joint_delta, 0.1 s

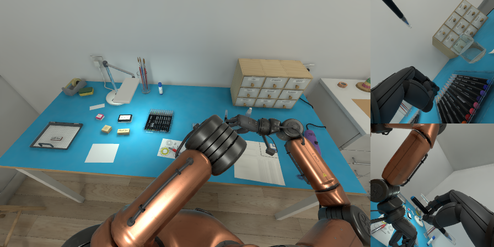R joints 71 96 97 104 141 -57 114, 454 -124 971, 12 75 -65, 9 65 76, 6, tips 12 29 104, 20 47 105, 5 48 105, -8 37 47. L joints -53 77 -35 114 22 -60 16, 542 -54 817, 58 -10 -81, -80 14 -59, 0, tips 18 -37 67, 14 -40 105, 5 -36 62, -8 -34 55. Torso joints 72. Camera 58 6 1458, 65 5 -76, 8 -100 0

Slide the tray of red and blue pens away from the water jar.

R500500500500500500500494t501510497i500496498m500496498r500500500 L503542520467531495493500t501499501i500500500m500500500r500500500
